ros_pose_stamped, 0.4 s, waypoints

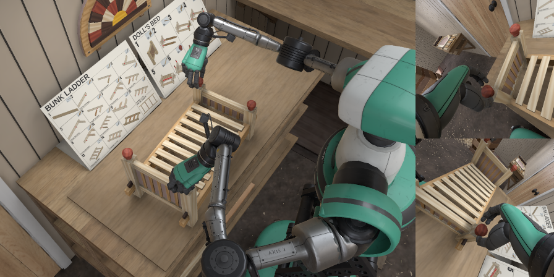R 591 -303 213, 0 0 -100, 9 100 0, 39, tips 15 19 124, 24 73 125, 6 74 125, -10 40 66, -21 39 60. L 448 146 278, 1 1 -100, -75 -66 -1, 40, tips 15 -19 124, 24 -74 125, 7 -74 125, -10 -41 66, -21 -39 60. Base. Camera 184 659 1320, 21 -54 -82, -93 -36 0
right_pose: {position: {x: 0.5914, y: -0.3033, z: 0.2132}, orientation: {x: 0.044, y: 0.999, z: 0.001, w: 0.001}}
right_gripper: {position: 0.0391}
right_thumb: {thumb_x: 0.0151, thumb_y: 0.0194, thumb_z: 0.1242}
right_index: {index_x: 0.0237, index_y: 0.0733, index_z: 0.1254}
right_middle: {middle_x: 0.0062, middle_y: 0.0737, middle_z: 0.1250}
right_ring: {ring_x: -0.0098, ring_y: 0.0403, ring_z: 0.0659}
right_little: {little_x: -0.0214, little_y: 0.0395, little_z: 0.0596}
left_pose: {position: {x: 0.4484, y: 0.1463, z: 0.2778}, orientation: {x: -0.911, y: 0.412, z: -0.003, w: 0.005}}
left_gripper: {position: 0.0397}
left_thumb: {thumb_x: 0.0155, thumb_y: -0.0191, thumb_z: 0.1245}
left_index: {index_x: 0.0237, index_y: -0.0741, index_z: 0.1253}
left_middle: {middle_x: 0.0065, middle_y: -0.0737, middle_z: 0.1251}
left_ring: {ring_x: -0.0099, ring_y: -0.0406, ring_z: 0.0660}
left_little: {little_x: -0.0214, little_y: -0.0388, little_z: 0.0597}
base: {forward: 0.0000, left: 0.0000, turn_left: 0.000}

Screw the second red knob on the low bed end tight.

right_pose: {position: {x: 0.5910, y: -0.3045, z: 0.2121}, orientation: {x: 0.044, y: 0.999, z: -0.002, w: 0.002}}
right_thumb: {thumb_x: 0.0153, thumb_y: 0.0195, thumb_z: 0.1242}
right_index: {index_x: 0.0245, index_y: 0.0731, index_z: 0.1255}
right_middle: {middle_x: 0.0061, middle_y: 0.0737, middle_z: 0.1250}
right_ring: {ring_x: -0.0098, ring_y: 0.0404, ring_z: 0.0652}
right_little: {little_x: -0.0213, little_y: 0.0395, little_z: 0.0596}
left_pose: {position: {x: 0.4476, y: 0.1460, z: 0.2784}, orientation: {x: -0.911, y: 0.413, z: 0.000, w: 0.005}}
left_gripper: {position: 0.0401}
left_thumb: {thumb_x: 0.0153, thumb_y: -0.0189, thumb_z: 0.1245}
left_middle: {middle_x: 0.0065, middle_y: -0.0737, middle_z: 0.1250}
left_ring: {ring_x: -0.0099, ring_y: -0.0406, ring_z: 0.0661}
left_little: {little_x: -0.0207, little_y: -0.0387, little_z: 0.0593}
